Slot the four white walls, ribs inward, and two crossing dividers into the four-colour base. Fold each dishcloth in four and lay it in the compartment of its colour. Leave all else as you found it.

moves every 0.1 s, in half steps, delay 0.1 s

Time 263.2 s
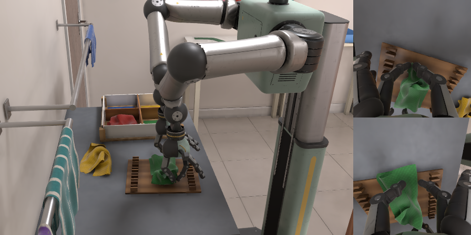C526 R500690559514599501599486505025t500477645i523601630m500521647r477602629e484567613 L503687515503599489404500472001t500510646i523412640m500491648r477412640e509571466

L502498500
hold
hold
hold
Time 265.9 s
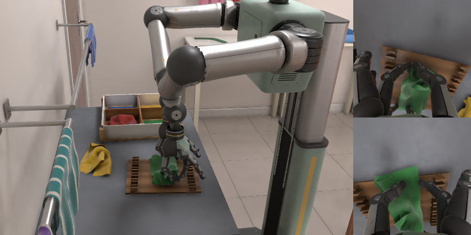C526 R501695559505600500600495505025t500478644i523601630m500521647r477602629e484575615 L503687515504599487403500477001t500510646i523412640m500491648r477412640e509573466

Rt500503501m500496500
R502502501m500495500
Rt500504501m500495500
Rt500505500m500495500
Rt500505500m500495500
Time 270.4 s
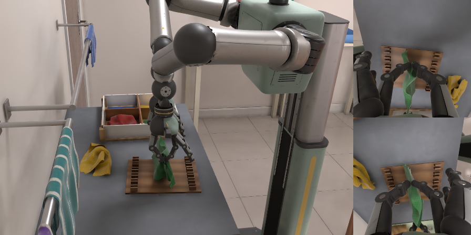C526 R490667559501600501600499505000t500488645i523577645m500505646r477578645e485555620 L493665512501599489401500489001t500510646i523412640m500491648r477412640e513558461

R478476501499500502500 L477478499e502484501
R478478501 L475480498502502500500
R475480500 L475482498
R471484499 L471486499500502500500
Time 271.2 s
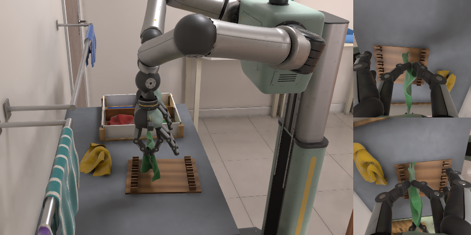C526 R478660558500600500600500505000t500488645i523577645m500505646r477578645e486551622 L480659511501599490400500493001t500510646i523412640m500491648r477412640e513554463

R479496499 L478496501
R484498500 L484498500
R488498501 L487498499500502500500
R492498502 L492498500
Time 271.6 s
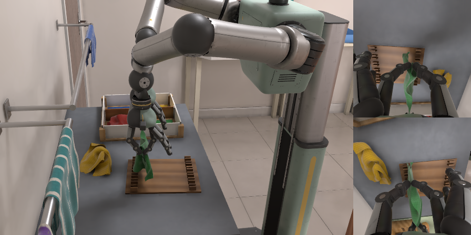C526 R473660558500600500600500505000t500488645i523577645m500505646r477578645e486551621 L475659511500599490400500494001t500510646i523412640m500491648r477412640e512554465

R496498501 L496498501
hold
hold
hold
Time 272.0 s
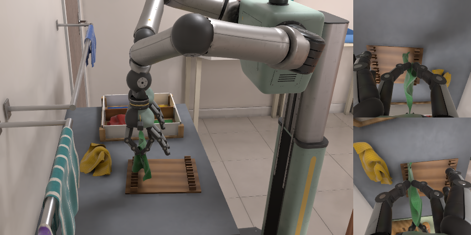C526 R472660558500600500600500505000t500488645i523577645m500505646r477578645e486551621 L474659511500600490400500495001t500510646i523412640m500491648r477412640e512554465

hold
hold
hold
hold
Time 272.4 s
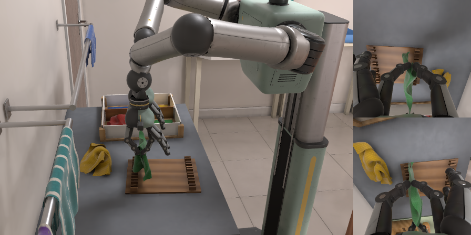C526 R472660558500600500600500505000t500488645i523577645m500505646r477578645e486551621 L474659511500600490400500495001t500510646i523412640m500491648r477412640e512554465

hold
hold
hold
hold
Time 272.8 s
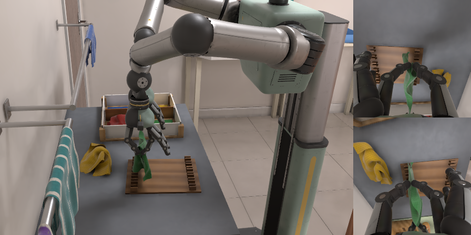C526 R472660558500600500600500505000t500488645i523577645m500505646r477578645e486551621 L474659511500600490400500495001t500510646i523412640m500491648r477412640e512554465

hold
hold
hold
hold
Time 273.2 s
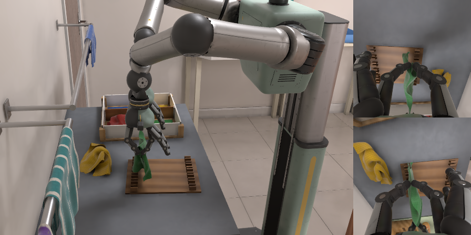C526 R472660558500600500600500505000t500488645i523577645m500505646r477578645e486551621 L474659511500600490400500495001t500510646i523412640m500491648r477412640e512554465

hold
hold
R502500501 L502500500496500499500
R503502503 L502500500494500499500
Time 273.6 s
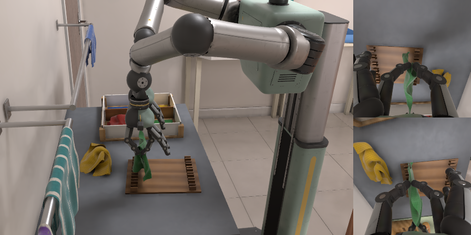C526 R472660558500600500600500505000t500488645i523577645m500505646r477578645e486551621 L474659511500599490400500495001t500510646i523412640m500491648r477412640e512554465

R503504505 L502502500492500500500
R501504506 L501504498488500501500
R501504506 L502506500488500501500
R501504506 L502504500488500501500
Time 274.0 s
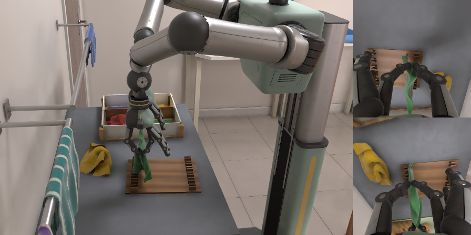C526 R472661558500600500600500505000t500488645i523577645m500505646r477578645e486552622 L474660510501599483400500495001t500510646i523412640m500491648r477412640e510554470

R503504503 L504504499489500498500e489492533
R503502503 L504502499492500500500
hold
hold
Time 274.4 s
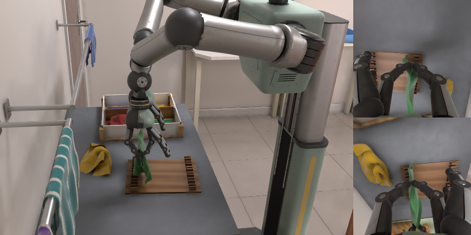C526 R472662559500600500600500505000t500488645i523577645m500505646r477578645e486552622 L474661510501597476400500495001t500510646i523412640m500491648r477412640e508553476

hold
hold
hold
hold
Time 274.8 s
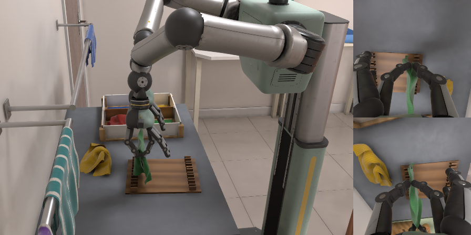C526 R472662559500600500600500505000t500488645i523577645m500505646r477578645e486552622 L474661510501597476400500495001t500510646i523412640m500491648r477412640e508553476

hold
L502500500
hold
L502498500
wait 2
R502502500 L502502501
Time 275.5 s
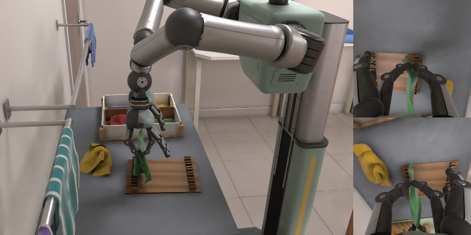C526 R472662559500600500600500505000t500488645i523577645m500505646r477578645e486552622 L474661510501597476400500495001t500510646i523412640m500491648r477412640e508553476

R502506500 L502506500
R502512501 L502512500
R500514502 L502514500
R500518500 L502518500
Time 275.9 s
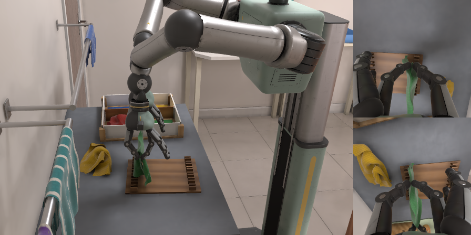C526 R472664559500600500600500505000t500488645i523577645m500505646r477578645e485553622 L474663510501597476400500495001t500510646i523412640m500491648r477412640e507554476

R502520500 L502522500
R506520501e498510492 L506522501e494512510
R509520502 L508520500
R511520504500500502500 L513518501
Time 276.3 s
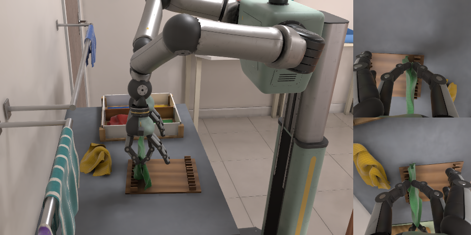C526 R472668559500600500600500505000t500488645i523577645m500505646r477578645e485556621 L474667510501597476400500495001t500510646i523412640m500491648r477412640e507556477

R515518501 L516518500
R518516500 L518518500
R519516502 L519516502
R519516502 L519514502
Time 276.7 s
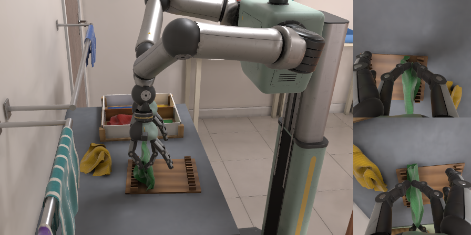C526 R475672559500600500600500505000t500488645i523577645m500505646r477578645e484558620 L477672510501597476400500495001t500510646i523412640m500491648r477412640e506559476

R519516502 L519514502
R521514501 L521514501
R521514501 L521514501
R519514502 L520514499
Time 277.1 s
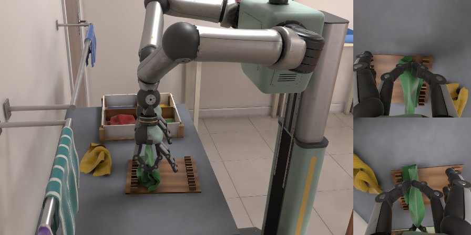C526 R479676560500600500600500505000t500488645i523577645m500505646r477578645e484561620 L481676510501597476400500495001t500510646i523412640m500491648r477412640e506561476

R519516502 L520514499501500498500
R521514501 L521514501
R521514501 L521514501
R521514501500500498500 L521514501
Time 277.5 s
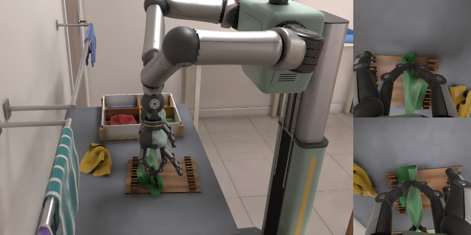C526 R483680560500600500600500505000t500488645i523577645m500505646r477578645e484564620 L484679510502597476400501495001t500510646i523412640m500491648r477412640e506563475

R521514501 L519512502
R521514501500500498500 L521512501500500498500
R521514501 L521514501
R519512502500500498500 L521514501500500498500
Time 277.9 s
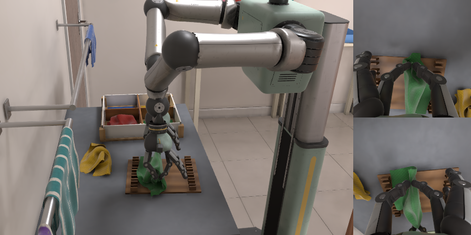C526 R487684560501600500600499505000t500488645i523577645m500505646r477578645e483566619 L489682510503597476400501495001t500510646i523412640m500491648r477412640e506566475

R521512501 L521512503
R521514501500500498500 L521512503500500498500
R521514501e500508492 L521512501
R521512501500500498500 L521514501501500498500
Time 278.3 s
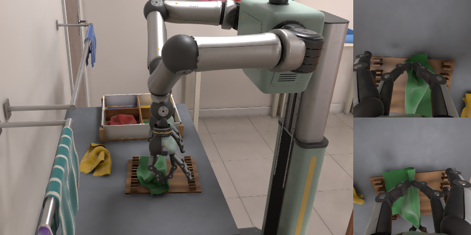C526 R491687560503600500600497505000t500488645i523577645m500505646r477578645e483569619 L493686511504597476400503495001t500510646i523412640m500491648r477412640e506568475

R521512501 L521514501
R521514501501500498500 L520512499500500498500
R519512502 L521512501e497508507
R517510502500500498500 L519512502500500498500e496504507
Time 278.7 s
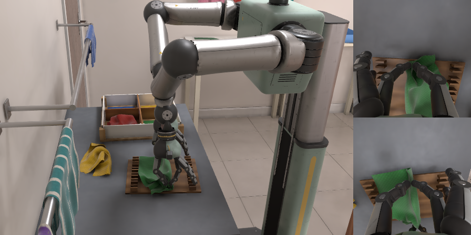C526 R496690561504600501600496505000t500488645i523577645m500505646r477578645e483571618 L497689511505597476400504495001t500510646i523412640m500491648r477412640e506571474

R515510501 L515508501e499508502
R511506502 L511504502e498508500
R508504500 L508504500
hold
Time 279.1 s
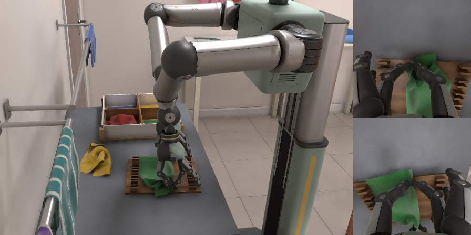C526 R498692561505600500600495505000t500488645i523577645m500505646r477578645e483573617 L500691511506597476400505495001t500510646i523412640m500491648r477412640e506572475

hold
R502498501
hold
hold
hold
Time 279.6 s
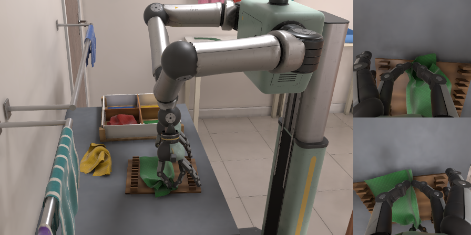C526 R499692561505600500600495505000t500488645i523577645m500505646r477578645e483573617 L500691511506597476400505495001t500510646i523412640m500491648r477412640e506573475

hold
R504500501 L506498501
R508500500 L511500502
R513500501 L513500501
R515500501 L515500501
R516502500 L516500500
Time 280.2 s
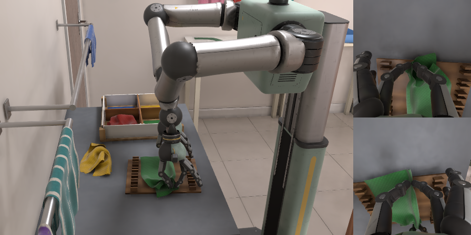C526 R499692561505600500600495505000t500488645i523577645m500505646r477578645e483574617 L501691511506597476400505495001t500510646i523412640m500491648r477412640e506573475

R516502500 L516500500
R515502501 L515500501
R511500502 L511500502
hold
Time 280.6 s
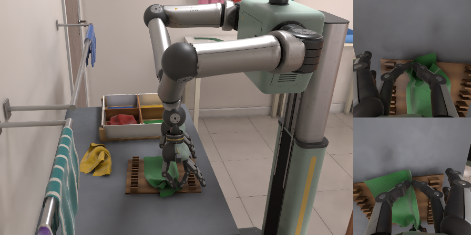C526 R503693561505600500600495505000t500488645i523577645m500505646r477578645e483575616 L504691511506597476400505495001t500510646i523412640m500491648r477412640e506573475

hold
hold
R502498500t500508497i500502499m500489495r500501500 L504498501t500494497i500499500m500509496
R504498501t500501498i500510495m500498497r500509495 Lt500501499i500495497m500501498r500495497
R506496501t500492500i500517491m500511500r500519488 L504498501t500510499i500489492m500491499r500489492
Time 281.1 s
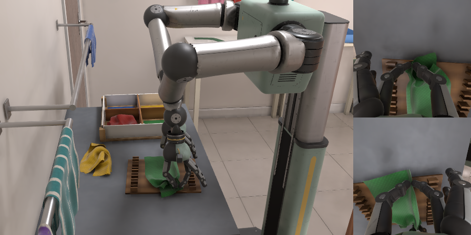C526 R503693561505600500600495505000t500488645i523578645m500505646r477579645e483575616 L505691511506597476400505495001t500510646i523411639m500491648r477412640e506573475

Rt500488500i500519489m500517501r500518489 L504498499t500515499i500488491m500486499r500487491
R504496499t500488501i500514490m500517502r500514491 L506496499i500490492m500486500r500490492
R504496501m500510501r500509493 Lm500492500
R504496501i500504497 L504496501
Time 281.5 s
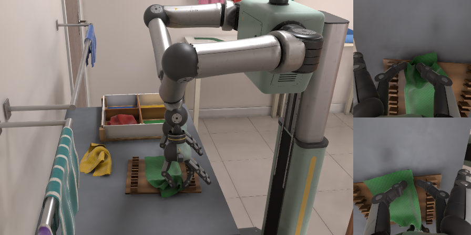C526 R504692561505600500600495505022t500479645i523597634m500519647r477598633e483574616 L506691511506597476400505495023t500521645i523399630m500480647r477400631e506573474

R504498501 L505496503
R506498501 L504496501
R506498501i500503497 L506498501
R506496501 L506498501
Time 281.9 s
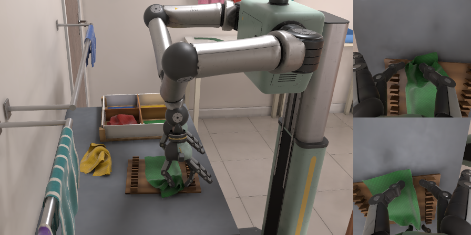C526 R505692561505600500600495505030t500475645i523600631m500523647r477602630e483574616 L506691511506597476400505495030t500525645i523399631m500477647r477397629e506573474

L504496501
hold
hold
hold
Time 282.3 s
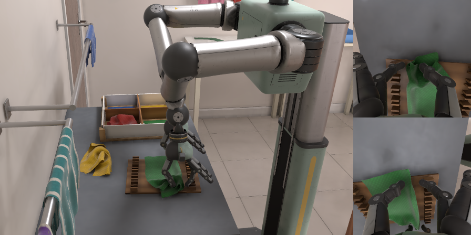C526 R505692561505600500600495505030t500475645i523602630m500523647r477602629e483574616 L507690511506597476400505495030t500525645i523399631m500477647r477397629e506573474

R502490500t500497500m500503500 L502492500506498501500t500503500m500496500
R500482500500498502500t500494500m500506500 L502482500511498502500t500507500m500493500
R498472499501498504500t500494500m500507500 L502472500515498505500
R496464499501496504500 L503468503520496506500e531488431
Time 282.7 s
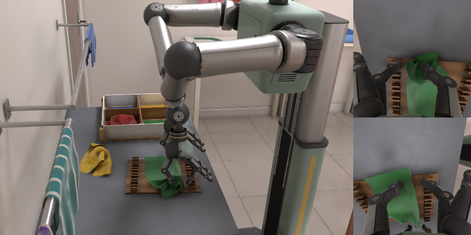C526 R505690561504600500600496506035t500473645i523602629m500525647r477602629e483573617 L507689511506598480400505494035t500527645i523399631m500474647r477397629e507571470

R491458498499492504500m500502500 L503462503524492507500e544498416
R486458493497486505500 L503460505524486507500e549496414
R479468489497478503500 L504468509520476506500e538496442
R472482486496472499500 L506482515514470505500
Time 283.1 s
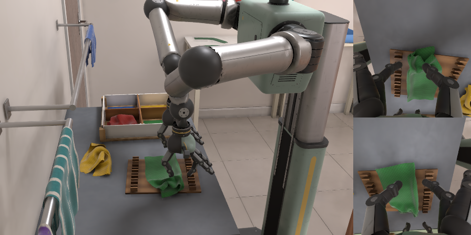C526 R503682560501600499599499512043t500469645i523602629m500530647r477602629e484566617 L507681512501600497401501488043t500531645i523399631m500470647r477397629e516569454

R465490484495466497500 L505490521507466504500
R465494484493464497500 L506494523505464503500
R467494483494464499500 L507496521505464503500
R467494481494464499500e502486489 L509496519505464503500
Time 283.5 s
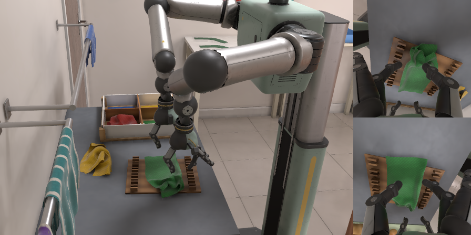C526 R496679556503600496593498536043t500469645i523602629m500530647r477602629e484563618 L508678516498600504407499464044t500532645i523399631m500470647r477397629e519570450

R469494481495466497500 L510494518507464503500
R467494481495466497500 L509494519507466503500
R469494483494464499500 L507494519504466501500
R469494483494464499500 L505494521505464503500
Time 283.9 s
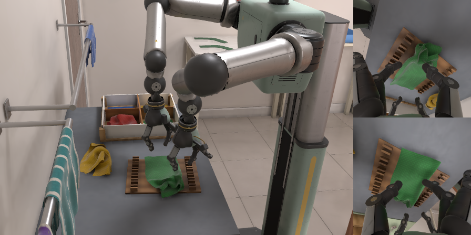C526 R487678551507600493578499562043t500469645i523602629m500530647r477602629e484561616 L509677520494600508422500438044t500532645i523399631m500470647r477397629e519572450

R475498481495464497500 L503498522503464503500e489506513
R481500480497464497500 L501500522503464503500e487504522
R487500480498464499500 L495500522501464504500
R491502480498466499500 L493502522500466502500
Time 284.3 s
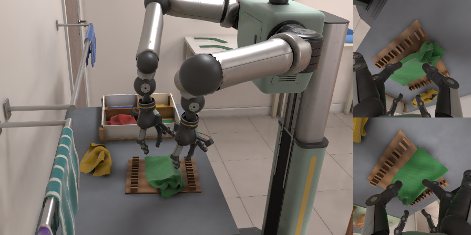C526 R482678546511599493558499581043t500469645i523602629m500530647r477602629e485560611 L509677525489599508442500418044t500532645i523399631m500470647r477397629e517574453

R493502479500466498500 L491502523500466502500
R493502479500464498500 L491502523501464504500
R493502481500464498500 L491504521501464504500
R493502479497464497500e505518468 L491504523501464504500e481496540
